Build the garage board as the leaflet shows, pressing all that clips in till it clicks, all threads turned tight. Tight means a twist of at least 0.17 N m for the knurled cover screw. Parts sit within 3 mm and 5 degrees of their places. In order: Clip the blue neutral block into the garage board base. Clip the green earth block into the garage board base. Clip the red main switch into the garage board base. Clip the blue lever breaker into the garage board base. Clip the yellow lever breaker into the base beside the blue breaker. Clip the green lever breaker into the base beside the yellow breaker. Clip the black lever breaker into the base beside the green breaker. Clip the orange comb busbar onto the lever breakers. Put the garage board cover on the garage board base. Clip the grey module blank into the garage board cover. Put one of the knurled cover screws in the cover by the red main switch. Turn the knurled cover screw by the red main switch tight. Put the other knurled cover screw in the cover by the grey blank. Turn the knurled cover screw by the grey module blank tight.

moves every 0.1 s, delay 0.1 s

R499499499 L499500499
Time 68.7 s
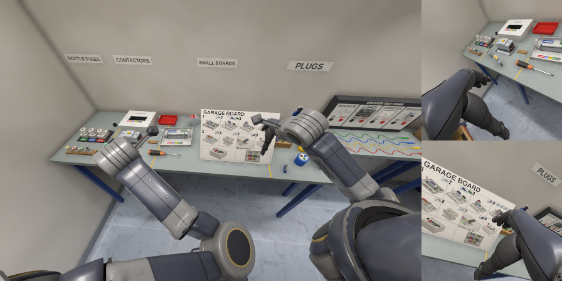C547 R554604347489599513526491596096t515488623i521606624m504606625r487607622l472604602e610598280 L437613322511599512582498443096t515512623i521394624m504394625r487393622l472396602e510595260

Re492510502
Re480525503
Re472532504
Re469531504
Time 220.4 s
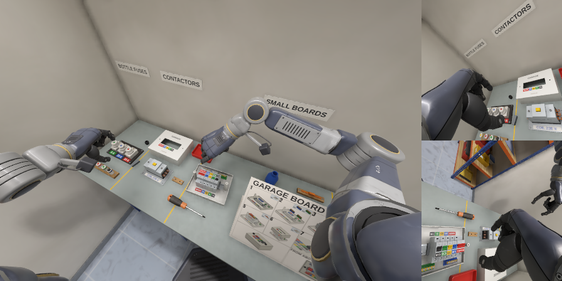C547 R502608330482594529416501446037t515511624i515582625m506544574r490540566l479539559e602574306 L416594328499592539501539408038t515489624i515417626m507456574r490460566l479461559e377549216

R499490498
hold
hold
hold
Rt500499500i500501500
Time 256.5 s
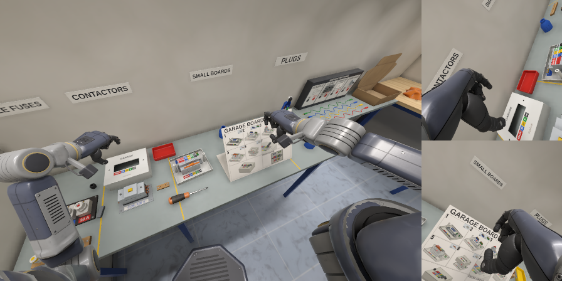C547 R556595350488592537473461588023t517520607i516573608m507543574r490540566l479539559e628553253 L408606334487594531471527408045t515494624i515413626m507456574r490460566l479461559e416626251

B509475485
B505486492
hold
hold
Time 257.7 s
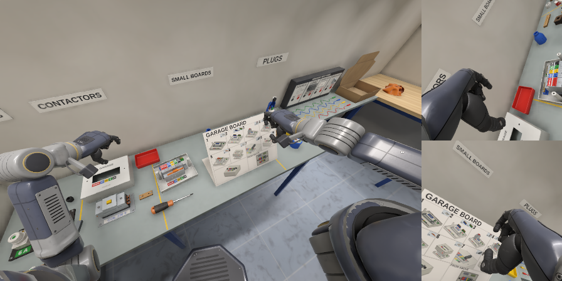C547 R556595350488592537473461588023t517520607i516573608m507543574r490540566l479539559e627553254 L409606334487594532471527408045t515494624i515413626m507456574r490460566l479461559e414626250

L497504501500503501500
L495509504499507503500
L491515506498511504500
L488519508498514505500
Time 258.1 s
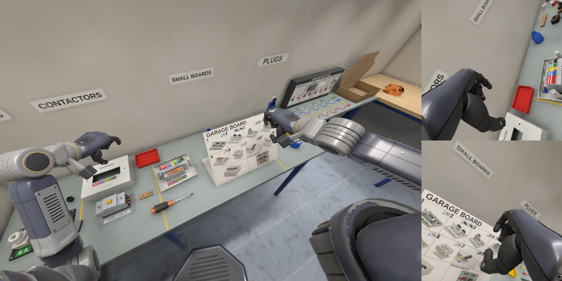C547 R556595350488592537473461588023t517520607i516573608m507543574r490540566l479539559e627553254 L407609335487594531464525410045t515494624i515413626m507456574r490460566l479461559e414625250

L486522509497515506500
L486523510497516507500
L486523510496516508500
L487523510495515508500
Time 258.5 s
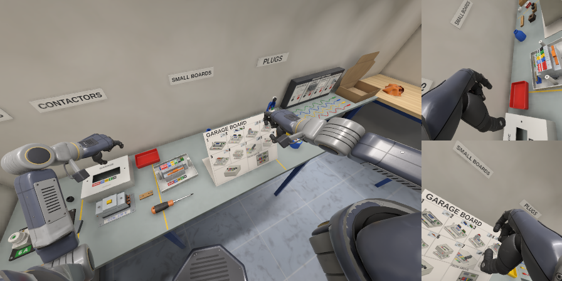C547 R556595350488592537473461588023t517520607i516573608m507543574r490540566l479539559e627553254 L401619340485594530442516420045t515494624i515413626m507456574r490460566l479461559e410623251

L488522510494515509500
L488521510493514510500
L489521509492513511500
L489520509491512511500
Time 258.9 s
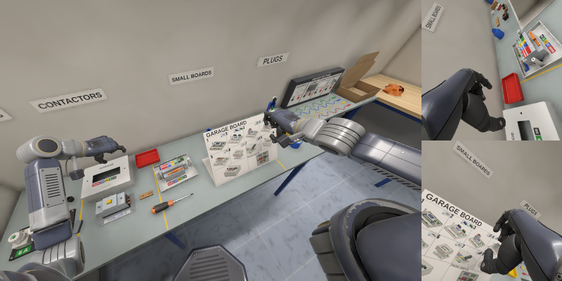C547 R556595350488592537473461588023t517520607i516573608m507543574r490540566l479539559e627553254 L396628344479595525426502433045t515494624i515413626m507456574r490460566l479461559e406619255

L490520509491511511500
L490522509491510512500
L491529509492510512500
L491536508492509511500
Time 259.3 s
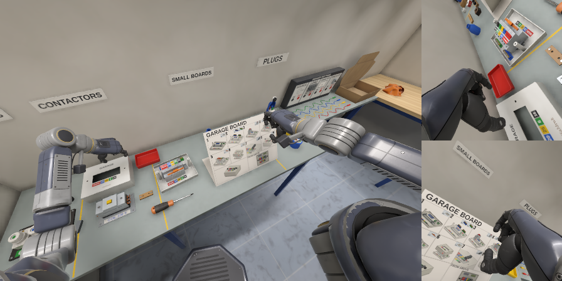C547 R556595350488592537473461588023t517520607i516573608m507543574r490540566l479539559e627553254 L391638348467593516417480448045t515494624i515413626m507456574r490460566l479461559e401613261

L494541504494506507500
L497541502498503503500e504504500
L499533500500502501500
L500522498
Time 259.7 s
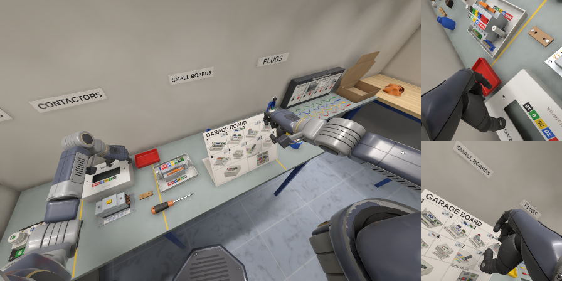C547 R556595350488592537473461588023t517520607i516573608m507543574r490540566l479539559e627553254 L388657351458590512415466459045t515494624i515413626m507456574r490460566l479461559e403612264

L501511498
L501503499
hold
hold
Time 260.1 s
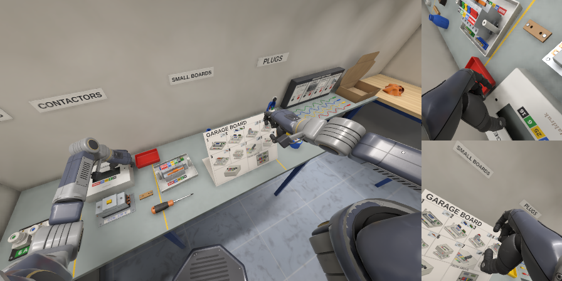C547 R556595350488592537473461588023t517520607i516573608m507543574r490540566l479539559e627553254 L388661351458590513415466459045t515494624i515413626m507456574r490460566l479461559e403613263

L501507501500499500500t500495500i500502500
L501514503t500494500i500503500
L501516502500500501500
L500512500t500496500i500503500
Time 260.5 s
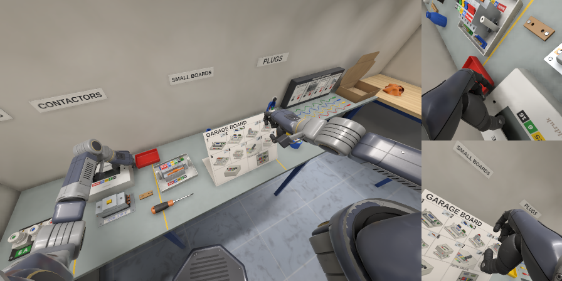C547 R556595350488592537473461588023t517520607i516573608m507543574r490540566l479539559e627553254 L388666352457590512416465459039t515489624i515415626m507456574r490460566l479461559e405614264

L500507498t500497500i500503500
Lt500497500i500503500
L500499499t500497500i500503500
Lt500497500i500504500
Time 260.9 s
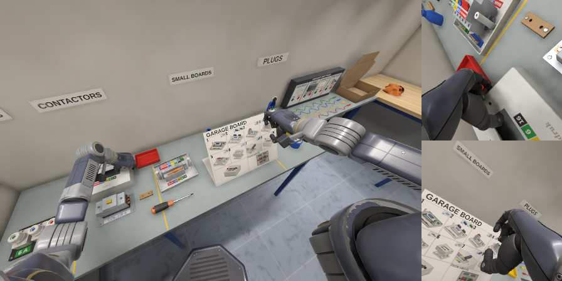C547 R556595350488592537473461588023t517520607i516573608m507543574r490540566l479539559e627553254 L388668352457589512416465459034t515486624i515418626m507456574r490460566l479461559e405614264

Lt500497500i500505500
Lt500501500i500505500
Li500506500
Lt500502500i500507500
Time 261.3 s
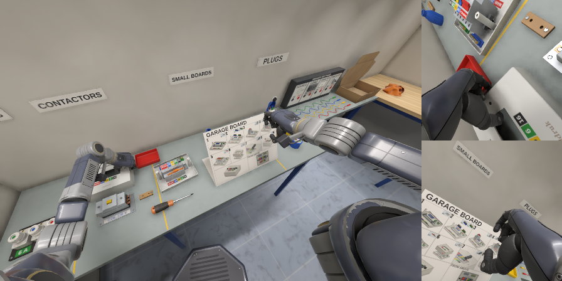C547 R556595350488592537473461588023t517520607i516573608m507543574r490540566l479539559e627553254 L388668352457590512416465459030t515485624i515424626m507456574r490460566l479461559e405614264

Lt500499500i500503499
Lt501492499i501507498m500500499r500500499l500500499
L500498499t501485498i502512497m500500497r500500497l500500497
L500489499t501483497i502515497
L500477499m500500497r500500497l501500497
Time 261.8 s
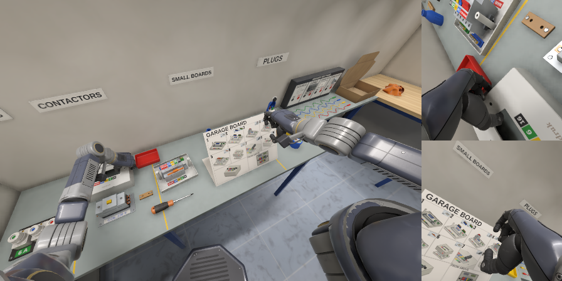C547 R556595350488592537473461588023t517520607i516573608m507543574r490540566l479539559e627553254 L388668352457590512416465459028t515484624i515427625m507456573r490460565l479461558e405614264

L500464499t500484498i502516497m500500497r500500497l501499498
L501454499m500500497l501499498
L504448500t499485498m500500497r500500497l500500498
L510448501
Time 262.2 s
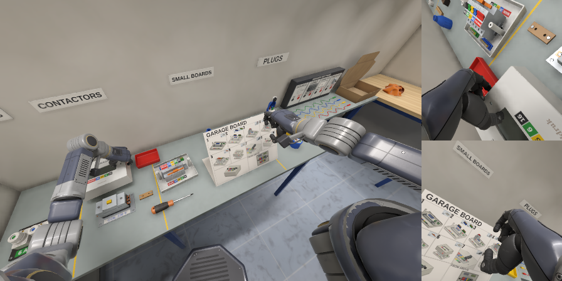C547 R556595350488592537473461588023t517520607i516573608m507543574r490540566l479539559e627553254 L389651352458590513415466459027t517483624i516426625m507456568r491460561l479460555e402610265

L525460505499499500500t498485497i501517496m500500497r499500497l500500498e496488512
L540474509e503493514
L550487511m500500497r500499498l500499498e511499515
L553495511500499501500e514502515
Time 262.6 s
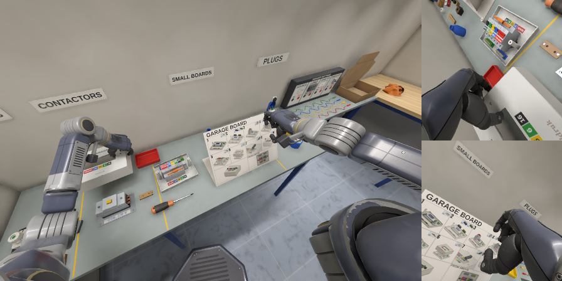C547 R556595350489592537473461588023t517520607i516573608m507543574r490540566l479539559e627553254 L399637354458590512416466458027t516483624i515427625m507456566r490460558l479460553e401608269

L553499511e516502516
L553500511500499501500i503516497m500499499r499499499l500499499e517500518
L553500511e518498519
L553499511500499500500e519496520
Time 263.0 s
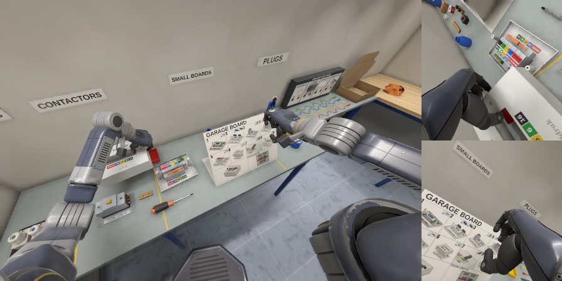C547 R556595350488592537473461588023t517520607i516573608m507543574r490540566l479539559e627553254 L422636360457590512416466457027t516483624i515427625m507456564r490459557l479459551e408608276

L553499511500498500500r500498499e520494521
L552499511
L552498512
L551499511500499500500
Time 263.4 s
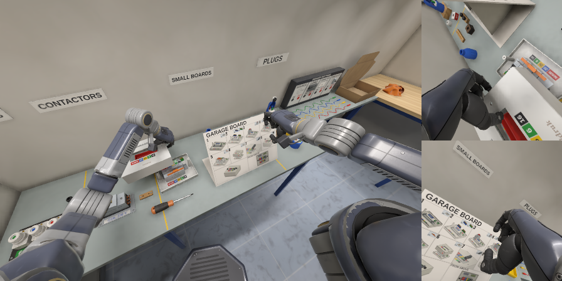C547 R556595350489592537473461588023t517520607i516573608m507543574r490540566l479539559e627553254 L445637365457590510417466455028t516483624i516427625m507455563r490457556l478458551e417607285

L547504509
L540509508
L524514504
L508515501
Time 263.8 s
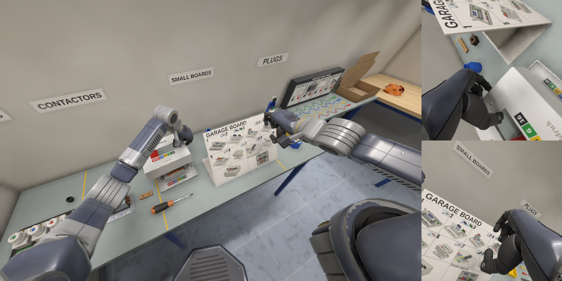C547 R556595350488592537473461588023t517520607i516573608m507543574r490540566l479539559e627553254 L466639370457590510418466455027t516483624i516427625m507455563r490457556l478458551e427604292

L500510499
L498503498
L499499498500500501500
hold
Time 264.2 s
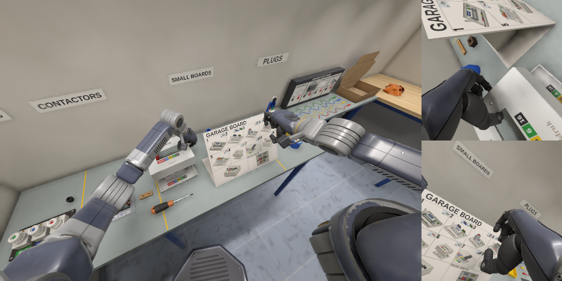C547 R556595350488592537473461588023t517520607i516573608m507543574r490540566l479539559e627553254 L468644371457590510418466455027t516483624i516426625m507455563r490457556l478458551e429605292

hold
L503501492501500501500
L507505485
L507512484501500502500
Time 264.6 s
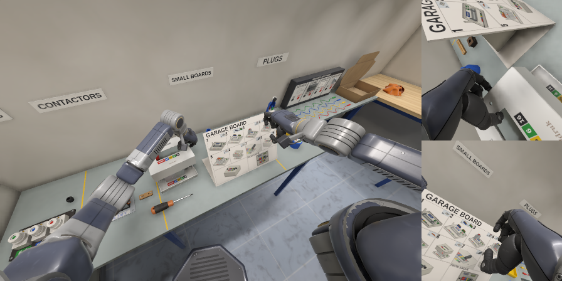C547 R556595350488592537473461588023t517520607i516573608m507543574r490540566l479539559e627553253 L469644369457589511418466454027t515483624i516427625m507455563r490457556l478458551e429606291

L505518488
L502522493
L500522497
L499520499
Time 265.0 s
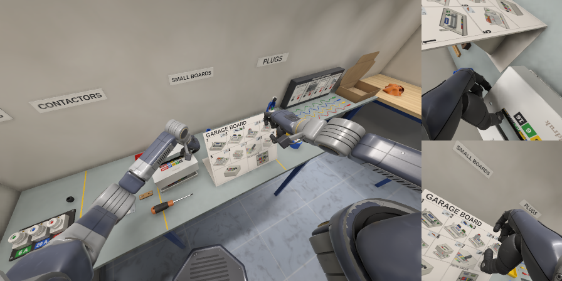C547 R556595350488592537473461588023t517520607i516573608m507543574r490540566l479539559e627553254 L471651365455589512418465454027t515483624i516426625m507455563r490457556l478458551e429611287

L499518499e500503498
L499514499e499501499
L499510499
L500507499
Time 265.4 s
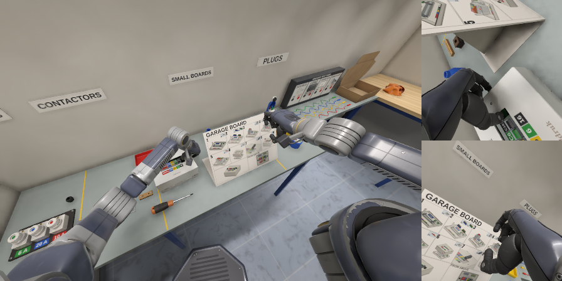C547 R556595350488592537473461588023t517520607i516573608m507543574r490540566l479539559e627553254 L471660365455589512418465454027t515483624i516426625m507455563r490457556l478458551e430613285

L500505498
L500504499
L499504499
hold
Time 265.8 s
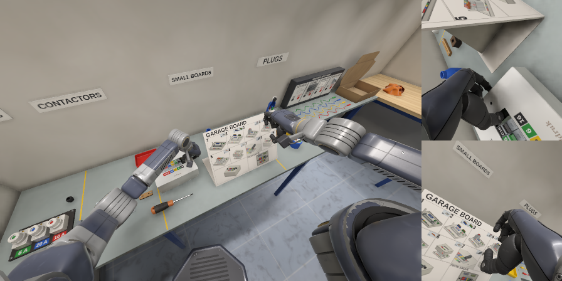C547 R556595350488592537473461588023t517520607i516573608m507543574r490540566l479539559e627553254 L471663365455589512418465454027t515483624i516427625m507455563r490457556l478458551e430614285

hold
hold
hold
Rt500499503i499503504
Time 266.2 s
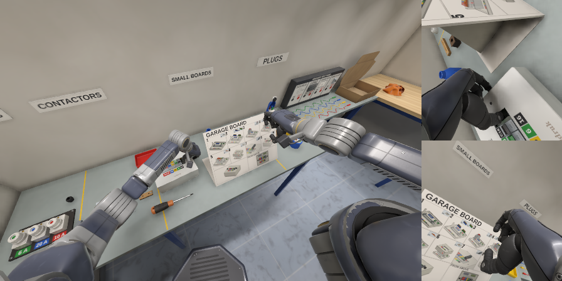C547 R556595350488592537473461588023t517520607i516573608m507543574r490540566l479539559e627553254 L471664365455589512418465454027t515483624i516426625m507455563r490457556l478458551e430614285

Rt501491512i498512513
Rt502480517i498524516
Rt500472513i500526510
Rt498477504i501515503
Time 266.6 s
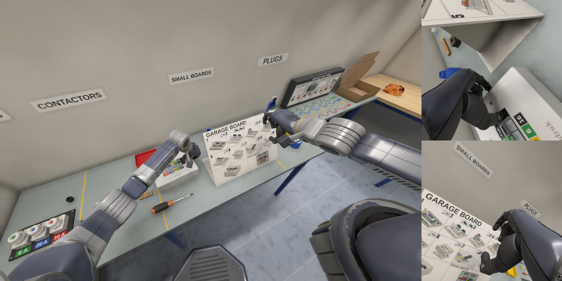C547 R556595350488592537473461588047t518506622i514593624m507543574r490540566l479539559e627553254 L471664365456589512418465454027t515483624i516426625m507455563r490457556l478458551e430614285

Rt497487499i501508499
hold
hold
hold
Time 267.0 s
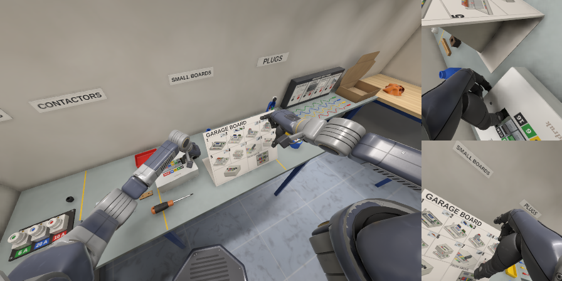C547 R556595350488592537473461588071t515488623i515605624m507543574r490540566l479539559e627553254 L471664365456589512418465454027t515483624i516426625m507455563r490457556l478458551e430614285

R491503498500501500500t500510501i500495501 L499500499500501500500t500489499i501512498
R482508496499502500500i500488502 Lt500497500i500503500
R473512495498503500500i500488501 L499499499t500501500i500499500
R467515495498504500500t500504500i500496499 Lt500502500i500498500
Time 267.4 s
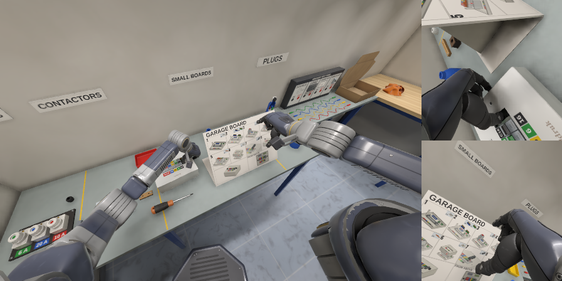C547 R551597349489593536475462589057t515497624i515594627m507543574r490540566l479539559e627557258 L471664365456589512418466454029t515484624i515426626m507455563r490457556l478458551e430614285

R461518495498504500500t500509501i501500500e489527550 Lt500503500i501497500
R458520494498504501500t500503500i500503499e481528554 L499497499
R456520493498504502500t500507501i500495500e475529554 L499488499500499500500i500499500
R457520493498504502500t500516500i500483500m500500498r500500498l500500498e468528552 L499478498t500499500i500499500m500501504r500501502l500501501
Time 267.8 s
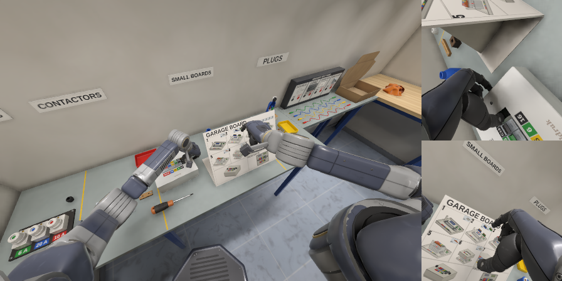C547 R534606347490594534481465592050t515503625i515593626m507543574r490540566l479539559e621569278 L471663365456589512418465455033t515486625i516423626m507455563r490457556l478458551e430613285

R457521493498504502500t500498500i500500499m500500501r500500501l500500501e463527548 L498465497501499499500i499499500m500502507r500502506l500502505
R458520493498504503500r500500501l500500501e461526541 L495455496502498498500m500502508r500501504l500502504
R462518493499503504500e463523531 L487453491504494494500m500500506r500503504l501501506
R467516494499503503500e468520524 L479458486506491489500m500499504r500502504
